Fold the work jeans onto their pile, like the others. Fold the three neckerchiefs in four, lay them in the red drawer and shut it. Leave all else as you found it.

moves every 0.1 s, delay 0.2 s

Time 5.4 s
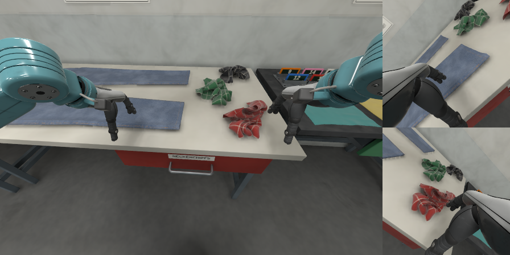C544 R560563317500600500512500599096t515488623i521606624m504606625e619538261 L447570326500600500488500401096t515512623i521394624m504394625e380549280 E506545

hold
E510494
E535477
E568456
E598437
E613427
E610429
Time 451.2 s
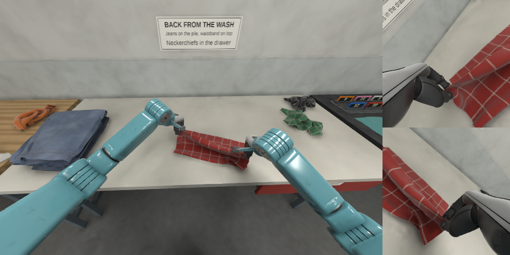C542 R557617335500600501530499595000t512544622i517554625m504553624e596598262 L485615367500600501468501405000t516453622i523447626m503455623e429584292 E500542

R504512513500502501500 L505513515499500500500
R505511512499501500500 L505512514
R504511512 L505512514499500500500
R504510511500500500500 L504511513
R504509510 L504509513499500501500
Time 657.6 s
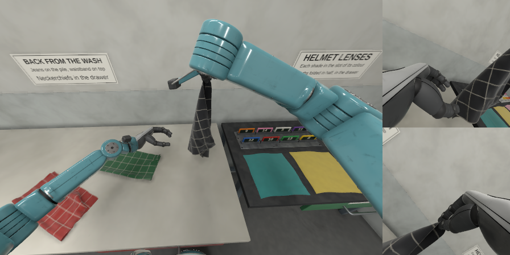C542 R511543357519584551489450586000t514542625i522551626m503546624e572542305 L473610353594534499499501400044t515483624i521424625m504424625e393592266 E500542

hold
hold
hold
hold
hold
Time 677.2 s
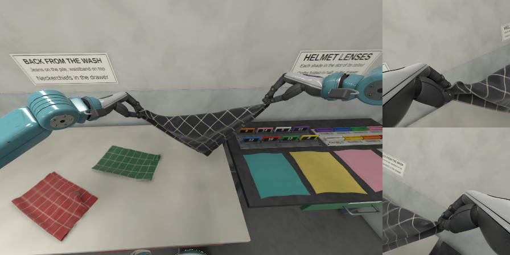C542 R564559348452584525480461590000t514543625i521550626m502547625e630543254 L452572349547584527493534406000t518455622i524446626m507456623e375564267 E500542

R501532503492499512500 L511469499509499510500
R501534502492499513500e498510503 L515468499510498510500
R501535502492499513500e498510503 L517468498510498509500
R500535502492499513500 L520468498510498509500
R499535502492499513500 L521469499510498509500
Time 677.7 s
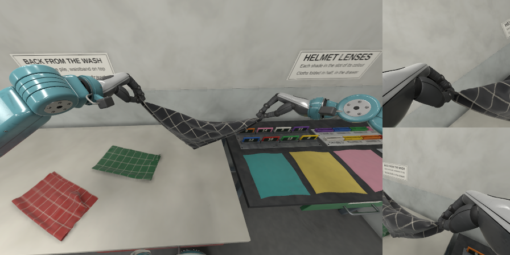C542 R564576349434574513484470594000t514543625i521550626m502547625e630548254 L457556349531585542489548413000t518455622i524446626m507456623e380561276 E500542

R500535502492499512500 L523471499510498509500
R499534502492499512500 L523473498510498509500e523483525
R498532501492500512500 L523476498509499507500
R496531500493502511500 L523479499508500504500
R492530500493503509500e490526502 L524481500507501502500
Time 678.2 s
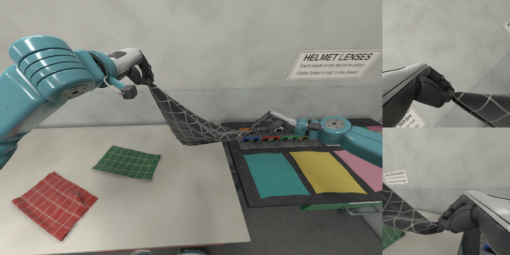C542 R563594349419559502488481597000t514543625i521550626m502547625e627558257 L468540348516580558483560422000t518455622i524446626m507456623e391554290 E500542

R488529501493504508500e488530501 L526481500507502501500
R485529501493504508500e487531500 L529483500507503501500
R483528500494504508500e485531499 L530485500506503501500
R482525500494504508500e485528499 L530486500506502500500
R483522499495503507500 L527489499506502500500
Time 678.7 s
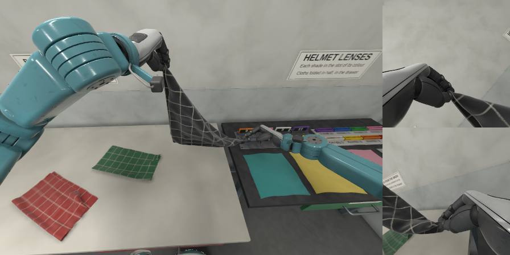C542 R556610349410543500497493600000t514543625i521551626m502547625e620576258 L483529348515572568478570431000t518455623i524446626m507457623e406548300 E500542

R485518499496503506500 L523492499505501500500
R488513500497502504500 L517494500503501500500
R494507500498501502500 L510497500
R498502500
hold
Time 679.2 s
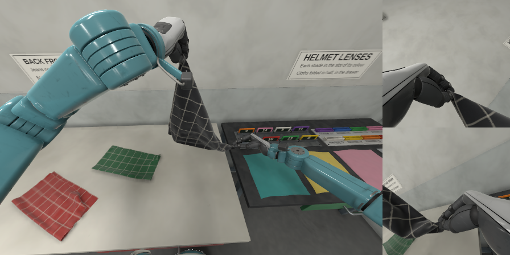C542 R550618349406534501501499600000t514543625i521551626m502547625e615583258 L493525348517567572477574437000t518455623i524446626m507456623e414546304 E500542

hold
hold
hold
hold
hold
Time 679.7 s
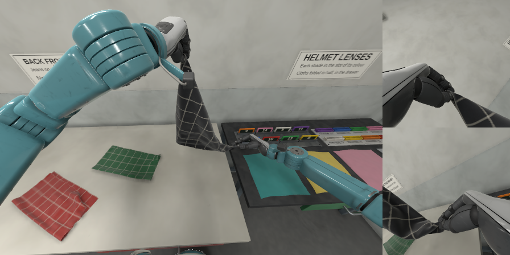C542 R549618349406534501501500600000t514543625i521551626m502547625e615584259 L494525348517567572477574437000t518455623i524446626m507456623e415546304 E500542

hold
hold
hold
hold
hold
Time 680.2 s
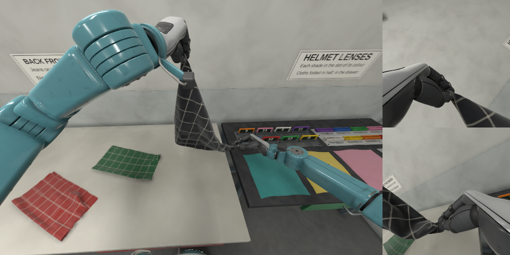C542 R549618349406534501501500600000t514543625i521551626m502547625e615584259 L494525348517567572477574437000t518455623i524446626m507456623e415546304 E500542

hold
hold
hold
hold
Rt504527487i498481491m502495496
R500500501t503517493i498488495m502498498
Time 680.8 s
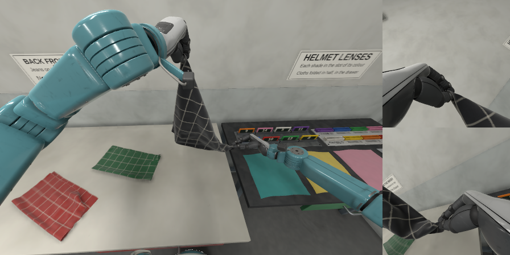C542 R549618349406534501501500600000t514543625i521551626m502547625e615584259 L494525348517567572477574437000t518455623i524446626m507456623e415546304 E500542

Rt502499499i500502499m501507500
Rt501488500i501510500m500512500
Rt501479500i501518500m501517500
Rt501477499i500520499m501520500
Rt500488500i500511500m501513501
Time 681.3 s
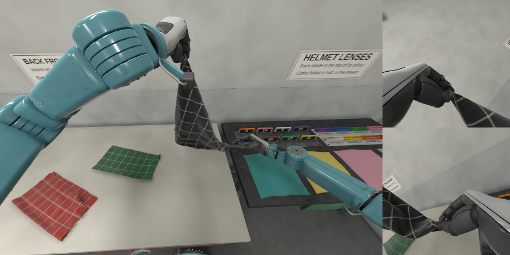C542 R549618350406534501501500600004t515537624i521557626m503556625e615584259 L494525348517567572477574437000t518455623i524446626m507456623e415546304 E500542

Rt500497500i500503500m500506501
Ri500499500
hold
R500499500
R500498500t500499500i500501500m500501500
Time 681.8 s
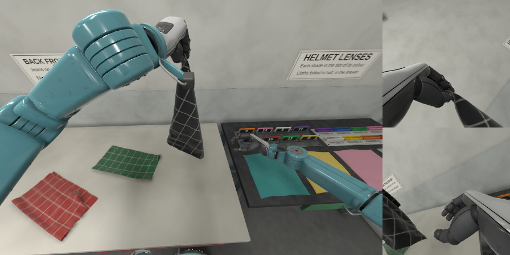C542 R549618350406534501501500600034t515522624i521571625m504571626e615584259 L494525348517567572477574437000t518455623i524446626m507456623e415546304 E500542

R500498500
R500498500t500498500i500502500
R500497500m500501500
R500497500t500498500i500502500m500502500
R500497500
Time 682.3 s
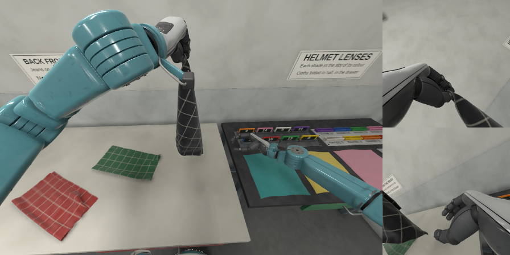C542 R549617350406534501501500600036t515521624i521572625m504572626e615583259 L494525348517567572477574437000t518455623i524446626m507456623e415546304 E500542

R500496500
R500496500t500499500i500501500
R500496500t500498500i500502500m500501500
R500495500
R500494500m500502500
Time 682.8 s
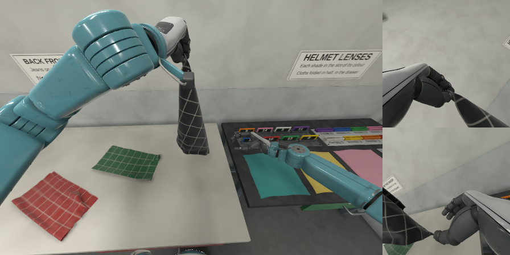C542 R549615350406534501501500600040t515519624i521574625m504574626e616582259 L494525348517567572477574437000t518455623i524446626m507456623e415546304 E500542

R500495500
R500495500t500499500i500501500
R500496500
R500497500
R500498500
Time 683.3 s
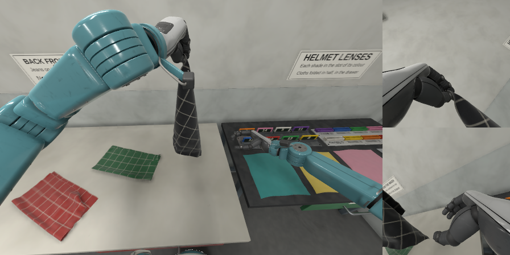C542 R549612350406534501501500600043t515518624i521576625m504576626e617580259 L494525348517567572477574437000t518455623i524446626m507456623e415546304 E500542

hold
hold
hold
hold
hold
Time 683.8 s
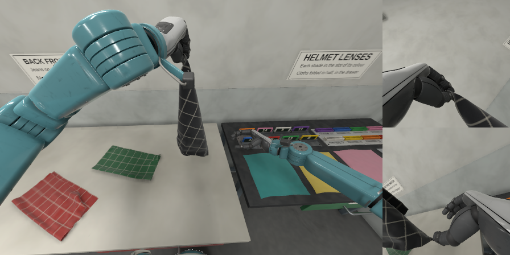C542 R549612350406534501501500600044t515518624i521576625m504576626e617580259 L494525348517567572477574437000t518455623i524446626m507456623e415546304 E500542

hold
hold
hold
hold
hold
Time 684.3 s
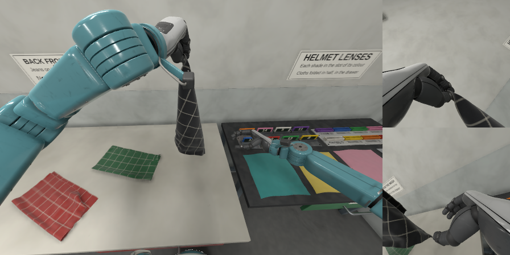C542 R549612350406534501501500600044t515518624i521576625m504576626e617580259 L494525348517567572477574437000t518455623i524446626m507456623e415546304 E500542

hold
hold
hold
hold
hold
